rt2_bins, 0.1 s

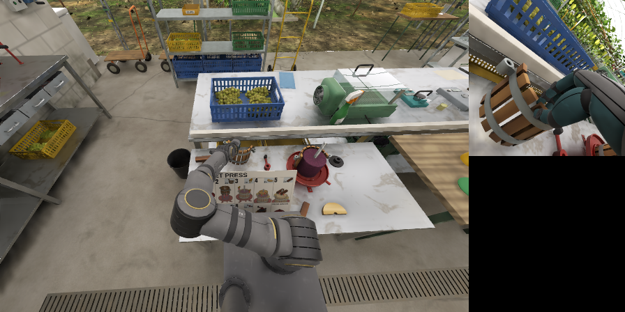R 522 130 140, 19 -9 -98, 88 -42 21, 4, tips 13 30 104, 18 47 105, 3 48 106. Base. Camera 12 157 807, 58 -2 -82, -4 -100 0

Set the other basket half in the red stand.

0 129 121 148 128 128 127 255 128 128 128 128 128 128 128 128 128 128 128 128
